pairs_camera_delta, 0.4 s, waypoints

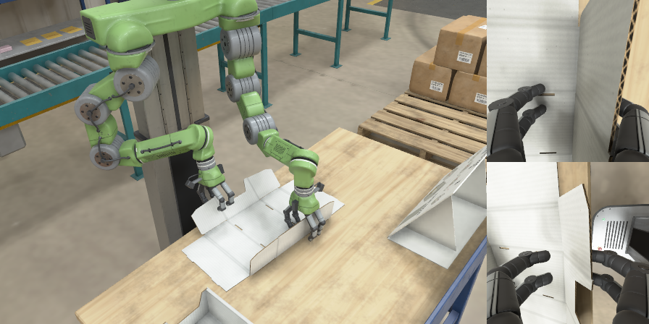R -81 149 1479, 23 90 38, -63 -16 76, 47, tips 18 -31 131, 18 32 131, -18 33 131, -18 -31 131. L 196 214 1425, 8 83 55, 66 37 -65, 70, tips 18 43 145, 18 -43 145, -18 -43 145, -18 43 145. Base. Camera 1839, -5 -82 -57

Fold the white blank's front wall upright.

R: position x=+42 y=+6 z=-54 rotation rx=+0.0 ry=+0.0 rz=+0.2 grip=-2 thumb thumb_x=+0 thumb_y=+0 thumb_z=+0 index index_x=+0 index_y=-2 index_z=-1 middle middle_x=+0 middle_y=-5 middle_z=-1 ring ring_x=+0 ring_y=+0 ring_z=-1 | L: position x=-2 y=+9 z=+11 rotation rx=-0.6 ry=+0.2 rz=-0.4 grip=+9 thumb thumb_x=+0 thumb_y=+0 thumb_z=+0 index index_x=+0 index_y=-9 index_z=+1 middle middle_x=+0 middle_y=-10 middle_z=+1 ring ring_x=+0 ring_y=+0 ring_z=+0 | base forward=+0 left=+0 turn_left=+0.0
